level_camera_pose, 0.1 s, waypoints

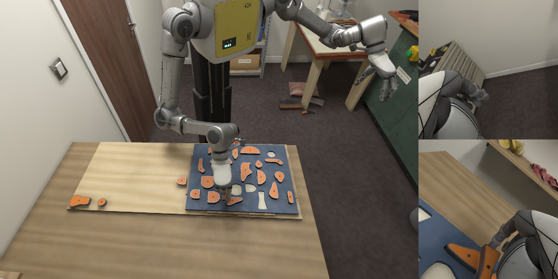R 23 779 410, 0 100 0, 2 0 -100, 48, tips 11 7 134, 17 94 136, 7 48 68, -11 46 61. L 622 575 731, 0 100 0, -51 0 86, 104, tips 9 10 133, 25 -112 135, 6 -113 135, -11 -113 131. Base. Camera 1737, -4 75 65, 100 6 0
R506695353500600500502500400048t500500500i500500500m500500500r500500500 L655644433500600500449500586104t500500500i500500500m500500500r500500500 B500500500

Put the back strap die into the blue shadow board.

R535695348500600500492500400032t500509500i500491500
